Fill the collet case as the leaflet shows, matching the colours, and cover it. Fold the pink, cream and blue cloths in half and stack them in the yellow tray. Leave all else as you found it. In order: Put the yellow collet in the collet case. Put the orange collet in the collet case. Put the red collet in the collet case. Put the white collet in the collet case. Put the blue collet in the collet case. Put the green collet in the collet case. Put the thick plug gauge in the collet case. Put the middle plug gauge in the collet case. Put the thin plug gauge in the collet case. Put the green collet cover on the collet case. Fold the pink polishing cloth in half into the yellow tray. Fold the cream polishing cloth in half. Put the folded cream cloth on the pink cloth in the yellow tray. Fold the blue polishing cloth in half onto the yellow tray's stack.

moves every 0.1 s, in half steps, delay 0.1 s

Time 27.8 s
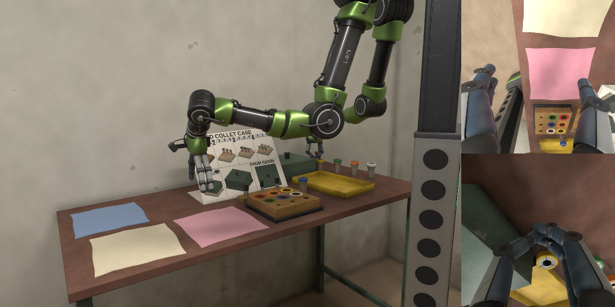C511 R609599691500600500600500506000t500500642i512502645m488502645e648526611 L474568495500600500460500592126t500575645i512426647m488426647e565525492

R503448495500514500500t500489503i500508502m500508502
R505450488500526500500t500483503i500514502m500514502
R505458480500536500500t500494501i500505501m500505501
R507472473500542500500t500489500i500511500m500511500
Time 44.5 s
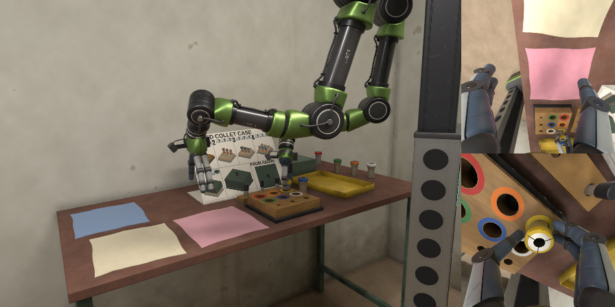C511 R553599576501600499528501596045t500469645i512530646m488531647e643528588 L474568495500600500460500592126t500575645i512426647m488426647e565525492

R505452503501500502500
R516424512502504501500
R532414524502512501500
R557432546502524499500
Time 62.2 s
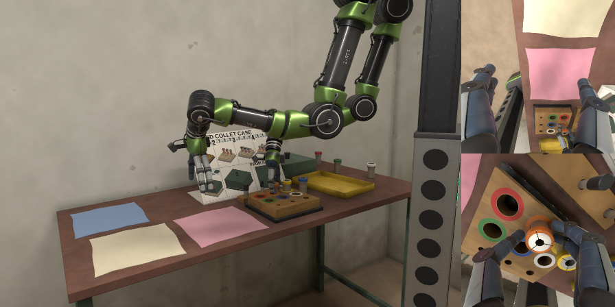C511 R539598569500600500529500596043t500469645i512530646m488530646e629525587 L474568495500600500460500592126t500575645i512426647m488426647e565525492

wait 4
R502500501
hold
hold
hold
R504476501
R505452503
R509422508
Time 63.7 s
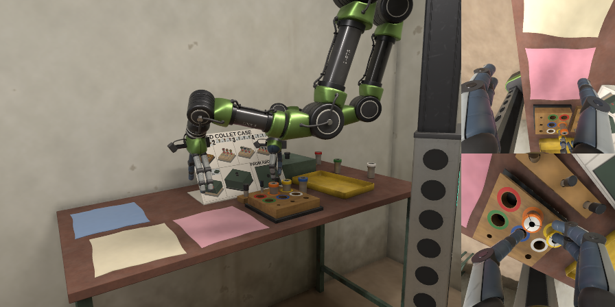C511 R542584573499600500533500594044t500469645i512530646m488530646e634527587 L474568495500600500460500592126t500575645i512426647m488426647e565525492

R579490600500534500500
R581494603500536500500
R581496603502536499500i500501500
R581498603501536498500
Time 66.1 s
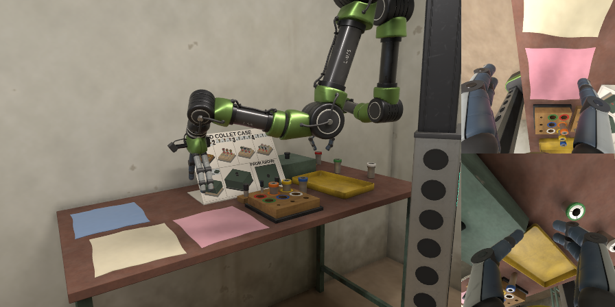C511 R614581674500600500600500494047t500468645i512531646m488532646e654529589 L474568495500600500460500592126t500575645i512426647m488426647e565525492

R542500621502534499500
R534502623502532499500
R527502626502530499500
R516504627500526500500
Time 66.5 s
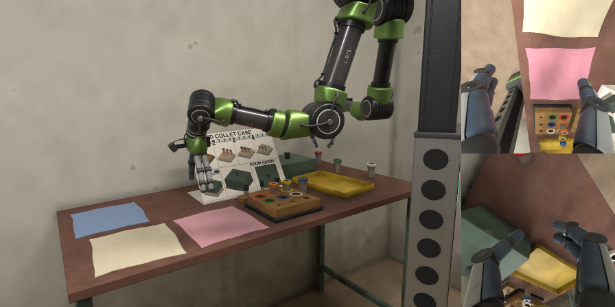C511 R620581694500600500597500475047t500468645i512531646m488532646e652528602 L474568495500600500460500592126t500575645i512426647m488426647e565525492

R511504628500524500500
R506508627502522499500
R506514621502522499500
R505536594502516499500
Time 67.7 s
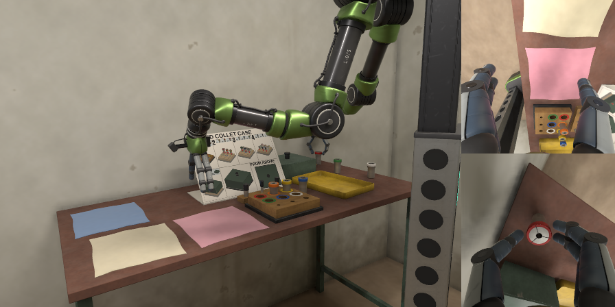C511 R622598726500600500590500456047t500468645i512531646m488532646e648515637 L474568495500600500460500592126t500575645i512426647m488426647e565525492

R501514498
hold
hold
hold
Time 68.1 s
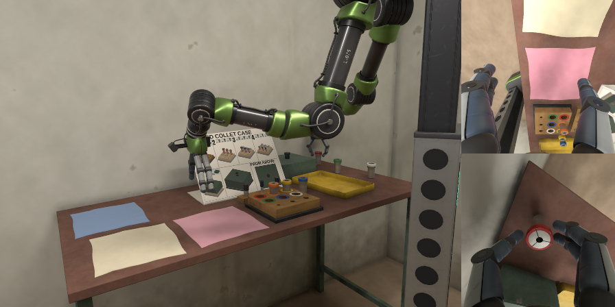C511 R622601726500600500590500456047t500468645i512531646m488532646e648514638 L474568496500600500460500592126t500575645i512426647m488426647e565525492

hold
hold
hold
R499498496
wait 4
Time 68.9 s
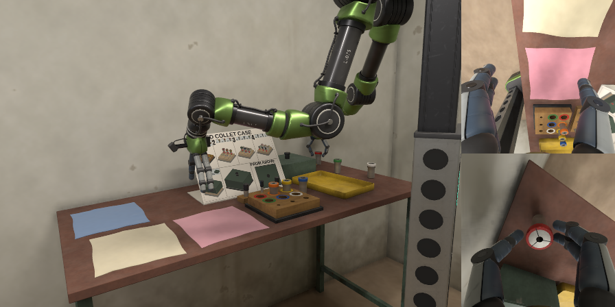C511 R622601726500600500590500456047t500468645i512531646m488532646e648514637 L474568496500600500460500592126t500575645i512426647m488426647e565525492

Rt500502500i500499500m500498500
Rt500510498i500492499m500492499
Rt500503500i500498500m500497500
Rt500512497i500490498m500490498
Rt500499501i500500501m500500501
Rt500506499i500495499m500495499
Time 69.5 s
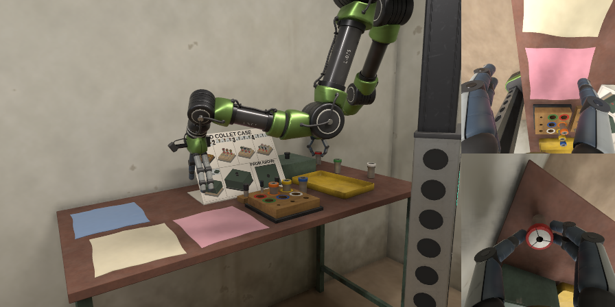C511 R622601726500600500590500456031t500476644i512525645m488525645e648514637 L474568496500600500460500592126t500575645i512426647m488426647e565525492

Rt500512497i500491498m500491498
Rt500523491i500482494m500482494
Rt500523490i500481494m500481494
Rt500523490i500480494m500480494
Rt500521491
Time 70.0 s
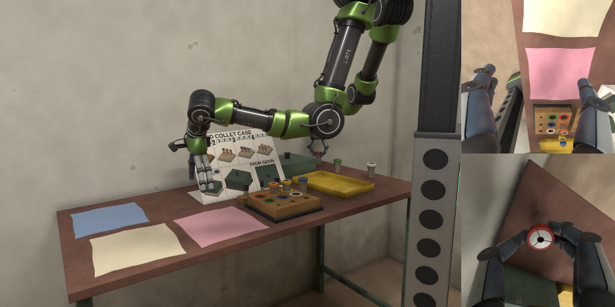C511 R622601725500600500590500456026t500480643i512523645m488523645e648514637 L474568496500600500460500592126t500575645i512426647m488426647e565525492

Ri500481494m500481494
Rt500520492i500482494m500483494
Rt500518493i500483495m500484495
Rt500517494i500484495
Ri500485495m500485495
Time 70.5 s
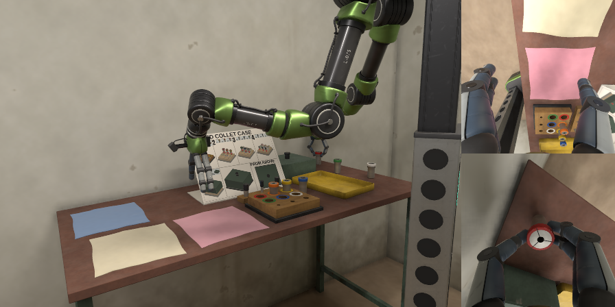C511 R622601726501600500590499456026t500480643i512523646m488522646e648514637 L474567496500600500460500592126t500575645i512426647m488426647e565525492

Rt500516494m500486495
hold
Ri500486496m500486496
Rt500516495
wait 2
R501496498
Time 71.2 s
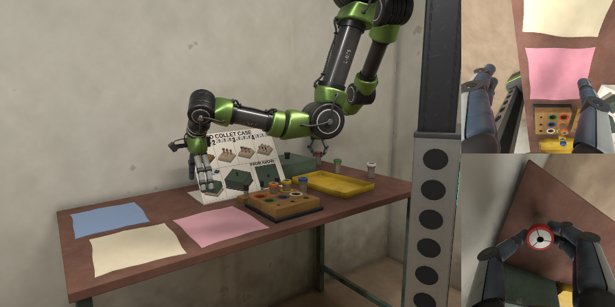C511 R622601726501600500590500456026t500479644i512522646m488522646e648514637 L474567496500600500460500592126t500575645i512426647m488426647e565525492

Rt500514495i500488496m500488496
Rt500513496i500489497m500489497
Rt500512496m500490497
Rt500511496i500490497
R501494498m500491497
R501488498i500491497
R501480498
R502466499i500490497
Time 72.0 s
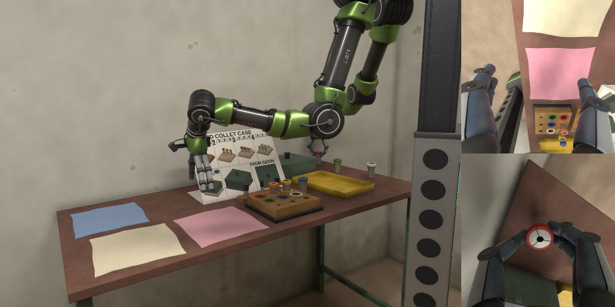C511 R622600725500600500590500456027t500479644i512523646m488522646e648514637 L474568496500600500460500592126t500575645i512426647m488426647e565525492

R501450498
R500420500
R500390494
R498378480501496502500
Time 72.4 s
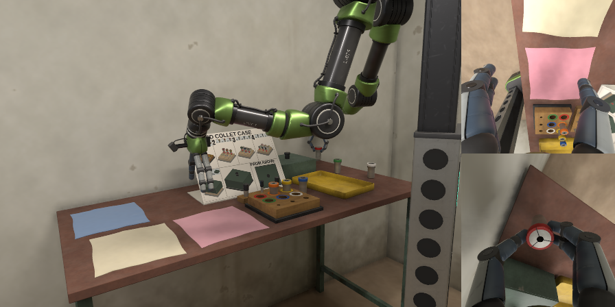C511 R622592726500600500590500456027t500479644i512523646m488522646e649516635 L474567496500600500460500592126t500575645i512426647m488426647e565525492

R495386456500492500500
R491420421498484501500
R487454393498478501500
R485480373498474501500t500512496m500490497
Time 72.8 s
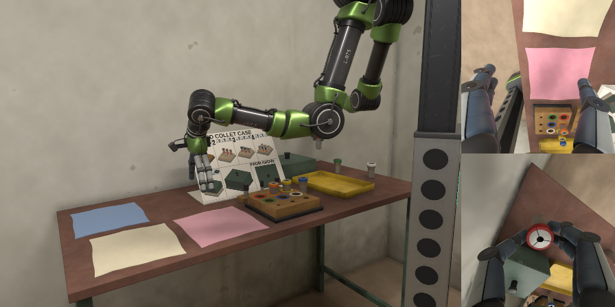C511 R621576718500600501592500461027t500479644i512523646m488522646e649520627 L474567496500600500460500592126t500575645i512426647m488426647e565525492

R485492365498472501500
R482496361500470500500
R480498362500470500500
R476498363498468501500
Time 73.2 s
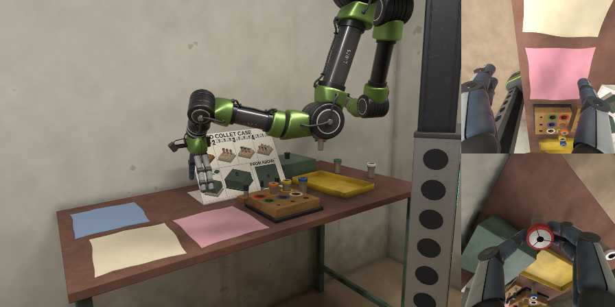C511 R618575697500600501597500476027t500479644i512523646m488522646e651526610 L474568496500600500460500592126t500575645i512426647m488426647e565525492

R473498364498468501500
R465498366498466501500
R457498369498462501500
R448496374498460501500
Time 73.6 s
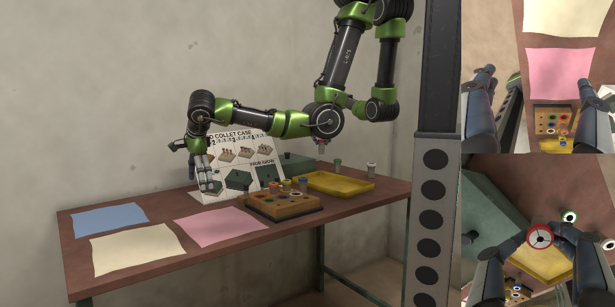C511 R613575676500600501600500494027t500479644i512523646m488522646e653529593 L474568495500600500460500592126t500575645i512426647m488426647e565525492

R441496378500458500500
R434496382500458500500
R429498385498456501500
R425498387498454501500
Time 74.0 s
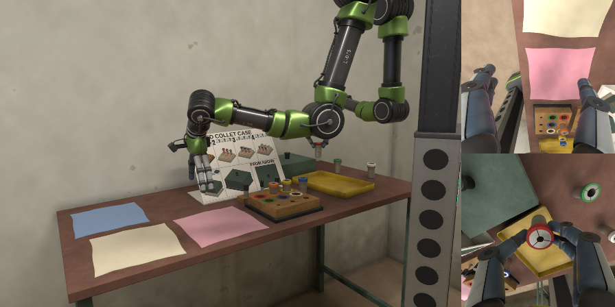C511 R603575656500600501599500517027t500479644i512523646m488522646e657529582 L474568495500600500460500592126t500575645i512426647m488426647e565525492

R424498389498454501500
R424496389498456501500
R422496390499456502500
R420496390499458502500
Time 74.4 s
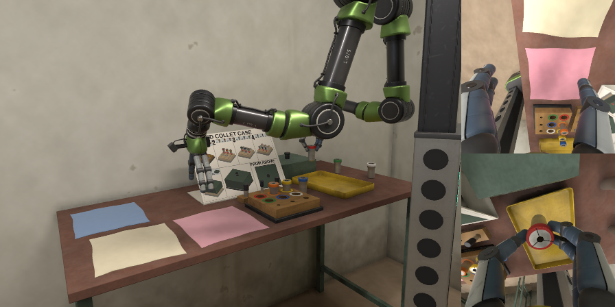C511 R591575638501600501591499541027t500479644i512523646m488522646e661528579 L474568495500600500460500592126t500575645i512426647m488426647e565525492

R418498391499460502500
R416498393498462501500
R415498394498464501500
R413496394498466501500
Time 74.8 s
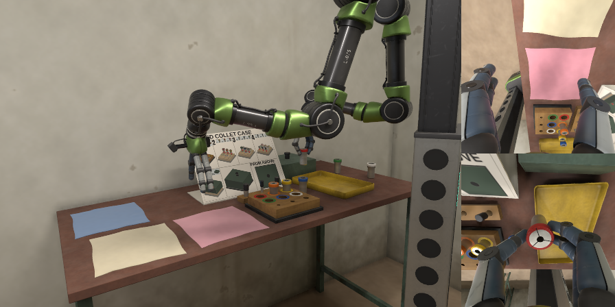C511 R578575621501600501580499561027t500479644i512523646m488522646e662529581 L474568495500600500460500592126t500575645i512426647m488426647e565525492

R411496395499466502500
R411496397499468502500
R411496397499468502500
R411496397498470501500
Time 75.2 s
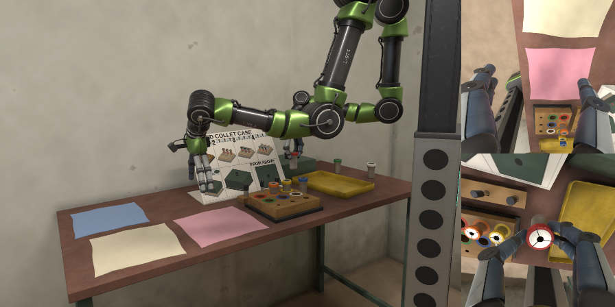C511 R563575604501600501567499574027t500479644i512523646m488522646e657529586 L474568495500600500460500592126t500575645i512426647m488426647e565525492

R409496397498470501500
R409494397498470501500
R409494397499470502500
R409494397499470502500
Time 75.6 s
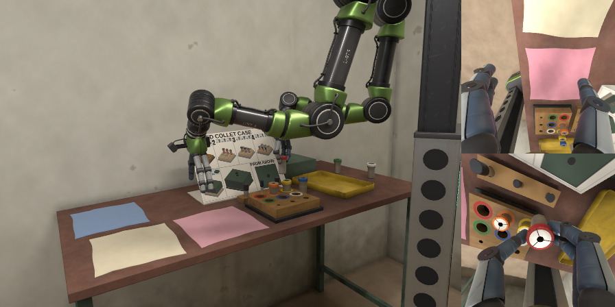C511 R549575588501600501553499585027t500479644i512523646m488522646e645528589 L474568495500600500460500592126t500575645i512426647m488426647e565525492

R409494397499470502500
R409494397498470501500
R412498401498470501500
R427516415498476501500
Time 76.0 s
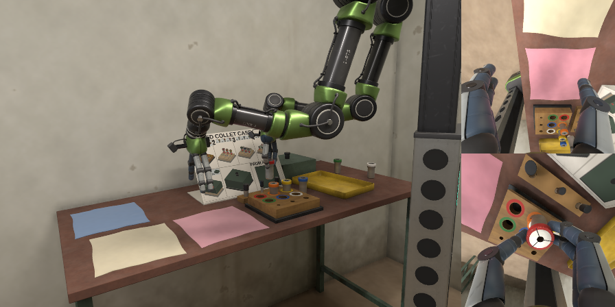C511 R534575571501600501538499592027t500479644i512523646m488522646e629525587 L474568495500600500460500592126t500575645i512426647m488426647e565525492

R446536437499482502500
R470550463499488502500
R489550483
R499534496
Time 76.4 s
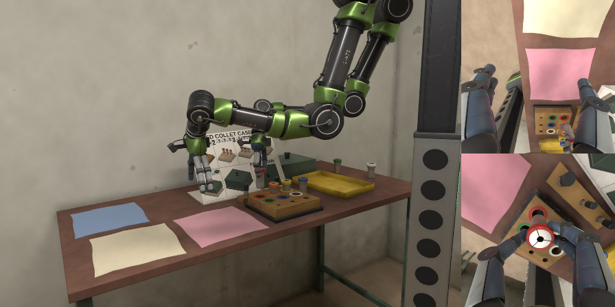C511 R525581561500600500528500596027t500479644i512523646m488522646e617521584 L473568495500600500460500592126t500575645i512426647m488426647e565525492

Rt500511496
hold
hold
hold
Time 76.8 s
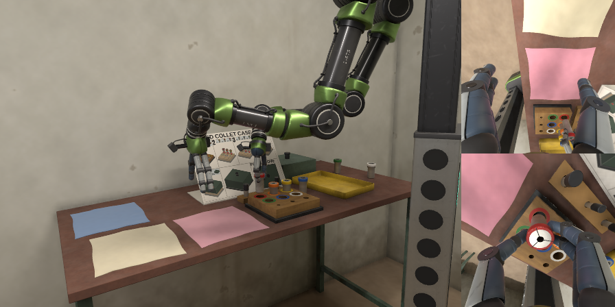C511 R525585561500600500528500596027t500479644i512523646m488522646e616521584 L474568495500600500460500592126t500575645i512426647m488426647e566525492

hold
hold
R505496503
hold
hold
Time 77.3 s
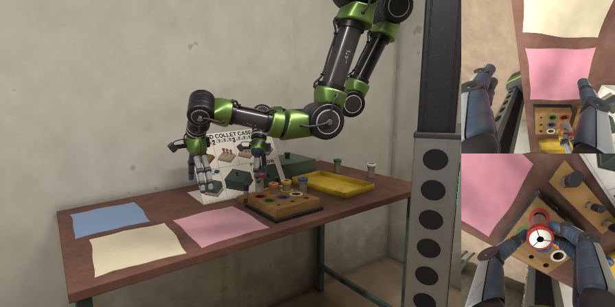C511 R525585561500600500528500596027t500479644i512523646m488522646e616521584 L474568495500600500460500592126t500575645i512426647m488426647e565525492

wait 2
R502498501
R504504501
R505508503
R505510503
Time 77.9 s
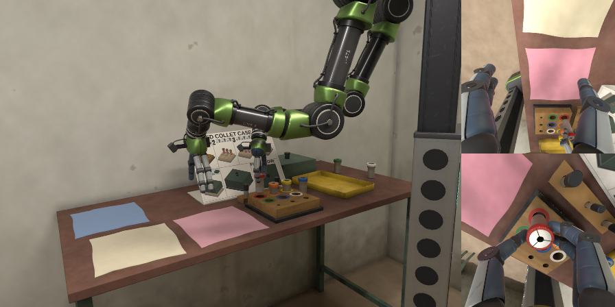C511 R525586561500600500528500596027t500479644i512523646m488522646e616521584 L474568495500600500460500592126t500575645i512426647m488426647e565525492

R505510503
R504510501
R504510499
R502510499
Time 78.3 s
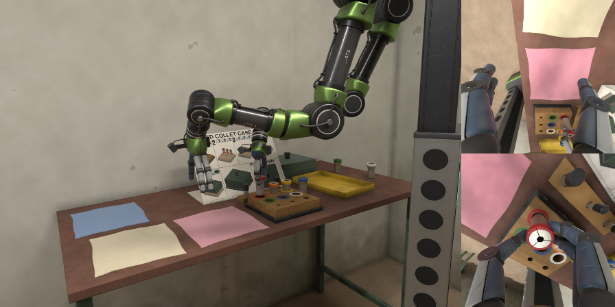C511 R525588561500600500528500596027t500479644i512523646m488522646e616521584 L474568495500600500460500592126t500575645i512426647m488426647e565525492

R502510499
R502510501
R502510501
R502510501
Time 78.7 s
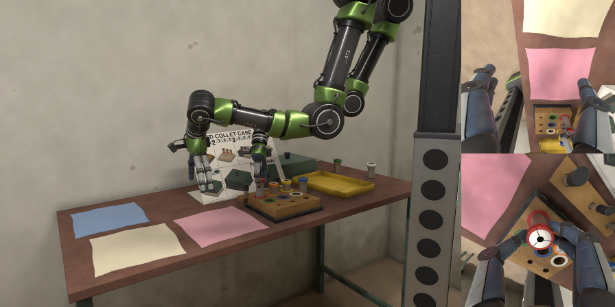C511 R525590561500600500528500596027t500479644i512523646m488522646e615521584 L474568495500600500460500592126t500575645i512426647m488426647e565525492

R504512501
R504512501
R502510499
R502510499
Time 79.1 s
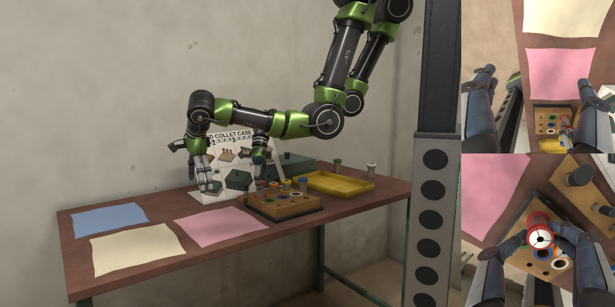C511 R525593561500600500528500596027t500479644i512523646m488522646e615520584 L474568495500600500460500592126t500575645i512426647m488426647e565525492

R502510499
R504510501
R504510501
R504508501
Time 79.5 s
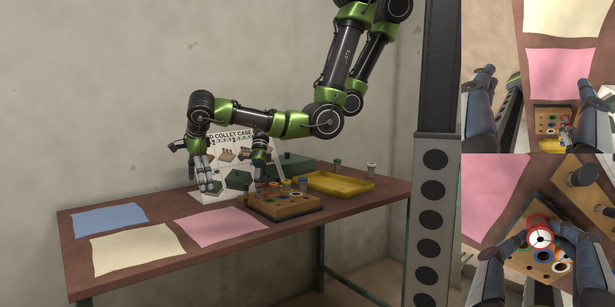C511 R525595561500600500528500596027t500479644i512523646m488522646e614520584 L474568495500600500460500592126t500575645i512426647m488426647e565525492

R502506501
R502506499
R502506501
R502506501
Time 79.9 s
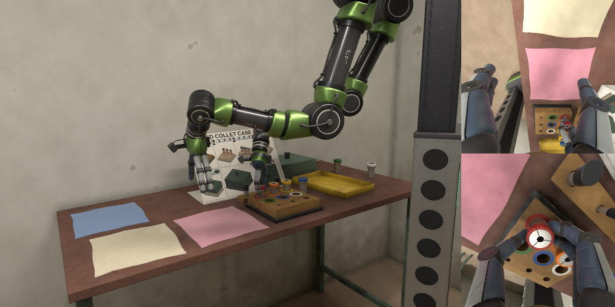C511 R525597561500600500528500596027t500479644i512523646m488522646e614520584 L474568495500600500460500592126t500575645i512426647m488426647e565525492

R504508501
R502496501i500489497m500489497
R502492501t500512496i500489497m500488496
hold
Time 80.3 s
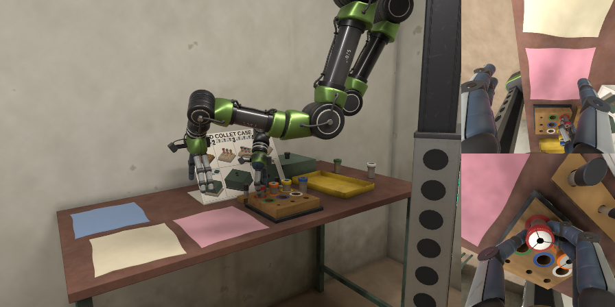C511 R525598561500600500528500596025t500479644i512521645m488521646e614520584 L474568495500600500460500592126t500575645i512426647m488426647e565525492

hold
Ri500489497
hold
R504498499t500509498i500492498m500492498
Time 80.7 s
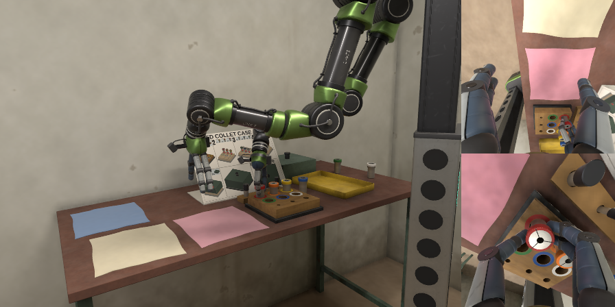C511 R525598561500600500528500596025t500479644i512521646m488521646e614520584 L473568495500600500460500592126t500575645i512426647m488426647e565525492

Rt500502499i500498499m500498499
Rt500499500i500501500m500501500
Rt500498500i500502500m500502500
Rt500497500i500503500m500503500
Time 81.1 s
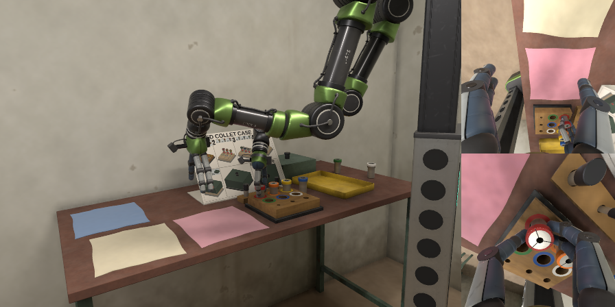C511 R525598561500600500528500596027t500478644i512522646m488522646e614520584 L474568495500600500460500592126t500575645i512426647m488426647e565525492

Rt500496500i500505500m500505500
Rt500493500i500506500m500507500
hold
Rt500496501
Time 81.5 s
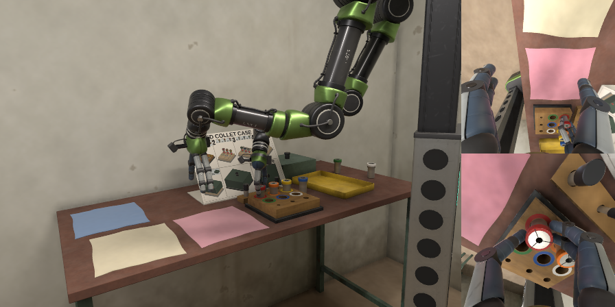C511 R525597561500600500528500596037t500473644i512527646m488527646e614520584 L474568495500600500460500592126t500575645i512426647m488426647e565525492

R502498501t500498501i500502501
hold
Ri500501500
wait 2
R504474501
R506450505500502500500
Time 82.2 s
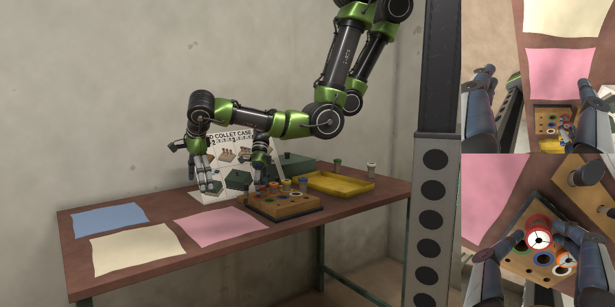C511 R525597561500600500528500596045t500468645i512530646m488530646e614520584 L474568495500600500460500592126t500575645i512426647m488426647e565525492

R518428518500506500500
R534422538500512500500t500499500i500501500m500501500
R557440565499518498500
R575464586499526498500
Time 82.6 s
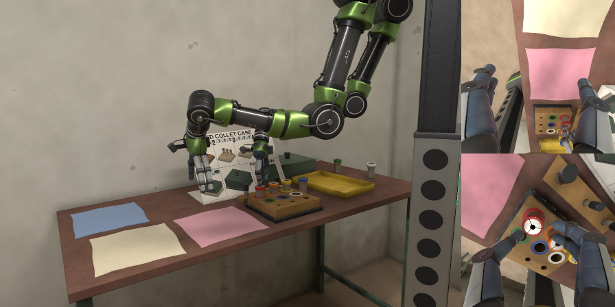C511 R528587564499600500531500595045t500468645i512531646m488531646e618522585 L473568495500600500460500592126t500575645i512426647m488426647e565525492

R588486599499530498500
R591494604500530500500t500499500i500501500m500501500
R592496606502530499500
R591496604502532499500t500499500i500501500
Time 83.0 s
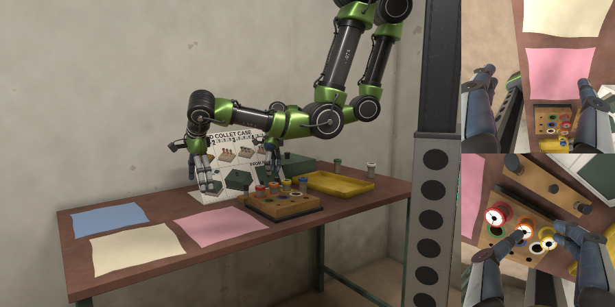C511 R541584580500600499546501589047t500467645i512531646m488531646e633527588 L474568495500600500460500592126t500575645i512426647m488426647e565525492

R591498604502532499500
R591498604502532499500t500499500i500501500m500501500
R592498606502530499500
R592498606502530499500t500499500i500501500m500502500
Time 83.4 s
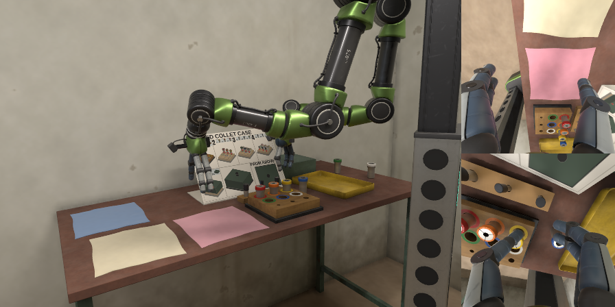C511 R555583597500600499561501579048t500467645i512532646m488532646e648529589 L474568495500600500460500592126t500575645i512426647m488426647e565525492

R592498606500532500500
R591498604499532498500t500499500i500501500
R591498604501534498500
R593498604501534498500
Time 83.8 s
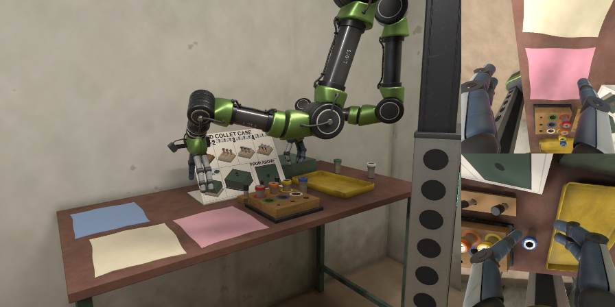C511 R569583614499600499574501567050t500466645i512533646m488533646e658529585 L474568495500600500460500592126t500575645i512426647m488426647e565525492

R593498602502534499500
R595498601502536499500t500499500i500501500
R596500601502536499500
R598500600502538499500
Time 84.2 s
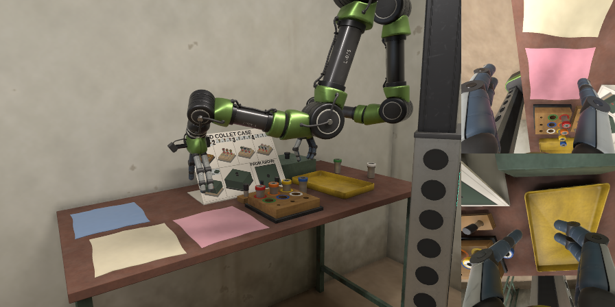C511 R584583631499600499586501552051t500465645i512533646m488533646e661529581 L474568495500600500460500592126t500575645i512426647m488426647e565525492

R598500600501540498500
R600500598501540498500
R603500595501542498500
R606500590501544498500
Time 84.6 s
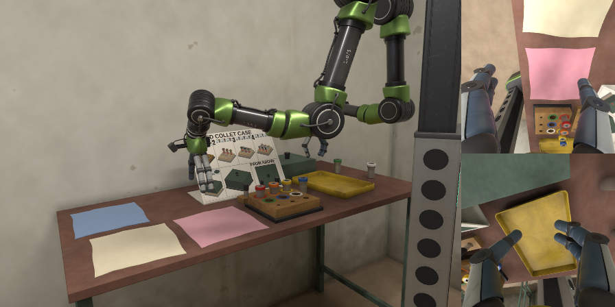C511 R600583647499600499595501532052t500465645i512534646m488533646e660528578 L474568495500600500460500592126t500575645i512426647m488426647e565525492

R612500577501546498500
R618500561502546499500
R623502541502546499500
R627502519501546498500
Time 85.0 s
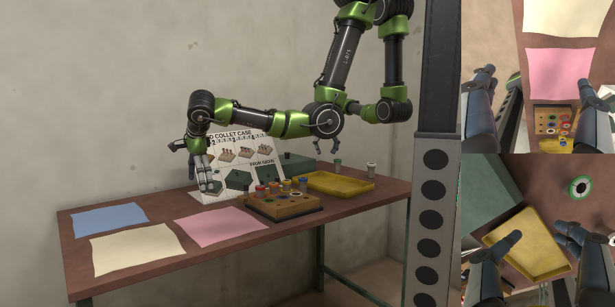C511 R617583659499600499600501507052t500465645i512534646m488533646e657528577 L474568495500600500460500592126t500575645i512426647m488426647e565525492

R630502495501546498500
R631502476501546498500
R630504460501544498500
R628504448501544498500
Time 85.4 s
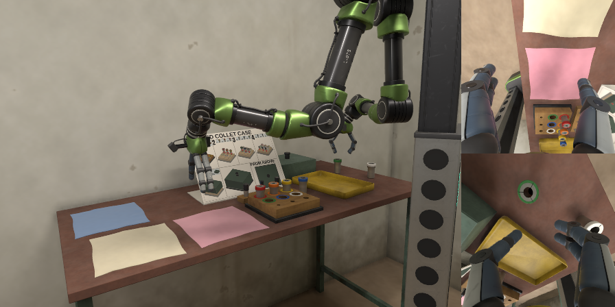C511 R638583658499600500598501481052t500465645i512534646m488533646e655527570 L474568495500600500460500592126t500575645i512426647m488426647e565525492

R627504442499542498500
R622510441499540498500
R602530451499534498500
R577552463499526498500
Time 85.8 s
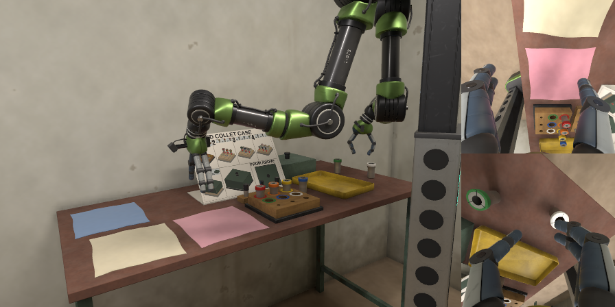C511 R658584649499600500591501459052t500465645i512534646m488534646e646525562 L474568495500600500460500592126t500575645i512426647m488426647e565525492

R548564478
R524562489
R511552495
R506542498
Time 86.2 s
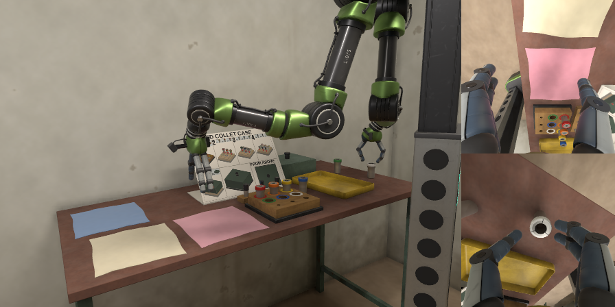C511 R665593645499600500587501451052t500465645i512534646m488533646e641525562 L474568495500600500460500592126t500575645i512426647m488426647e565525492

R504534499
R502526499
R502520499
R502516499
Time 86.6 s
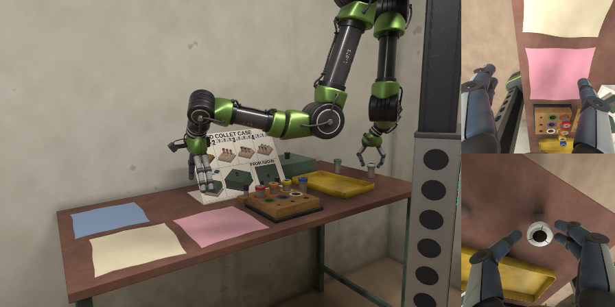C511 R665599645500600500587500451052t500465645i512534646m488533646e641525563 L474568495500600500460500592126t500575645i512426647m488426647e565525492

hold
hold
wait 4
R502502499
hold
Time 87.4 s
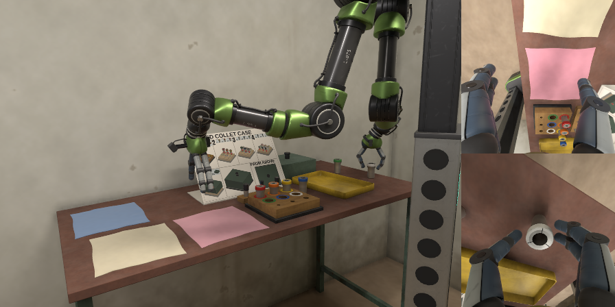C511 R665600645500600500587500451052t500465645i512534646m488533646e641525563 L474568495500600500460500592126t500575645i512426647m488426647e565525492

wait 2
Rt500504500i500496500m500496500
Rt500507499i500495500
Rt500503500i500497500m500498500
Rt500508498i500494499m500494499
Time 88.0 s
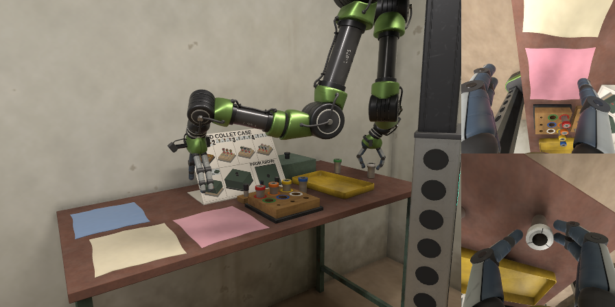C511 R665601645500600500587500451046t500468645i512531646m488531646e641525563 L474568495500600500460500592126t500575645i512426647m488426647e565525492

Rt500515497i500488498m500488498
Rt500501500i500499500m500500501
Rt500507499i500493499m500494499
R502500499t500494502i500503501m500502501
